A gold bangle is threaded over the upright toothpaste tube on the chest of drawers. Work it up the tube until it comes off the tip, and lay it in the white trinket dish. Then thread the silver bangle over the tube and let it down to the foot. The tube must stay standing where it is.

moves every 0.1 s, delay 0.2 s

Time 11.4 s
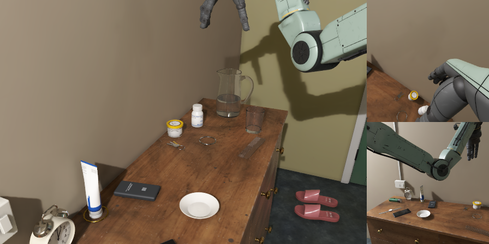C525 R534535508500600500409500541115t519487648i527625649m505626650r484626645e585543449

hold
Rm500498500
Ri497500500m500477498r500488501
Ri495500500m501448482r500451492
Ri493500499m502435455r502429465
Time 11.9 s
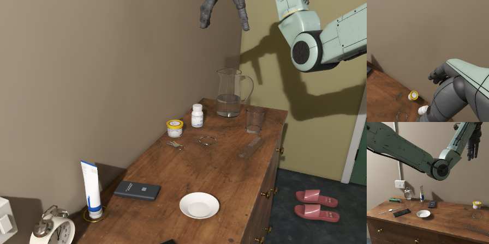C525 R534535508500600500409500541115t519487648i527625649m505620650r484624646e585543449

Rm502452449r503438437
Rm502478463r503470443
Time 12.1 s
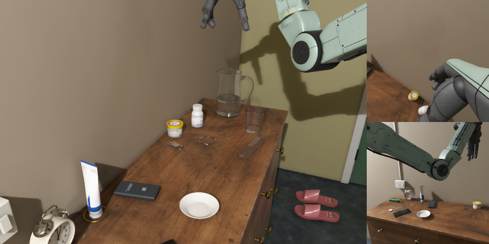C525 R534535508500600500409500541087t519487648i521623649m506564620r484564626e585543449

hold
Rm501498492r500500491
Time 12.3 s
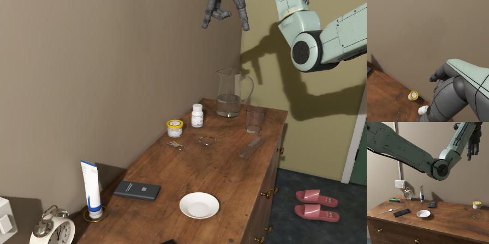C525 R534535508500600500409500541081t519487647i520621650m508553597r486548584e585543449

Ri499500500m500500494r500500498
R497504496500501501500t500503501i500497500
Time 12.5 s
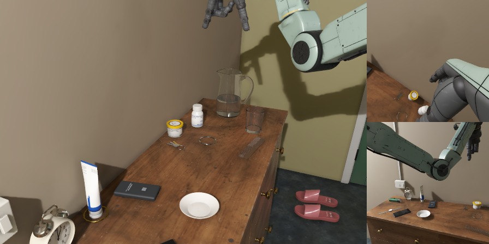C525 R534535508500600500409500541080t520487647i520621650m508552593r486548580e585543449

R492510491499503501500t500507501i500494500
R486519484498505502500t500510501i500491500
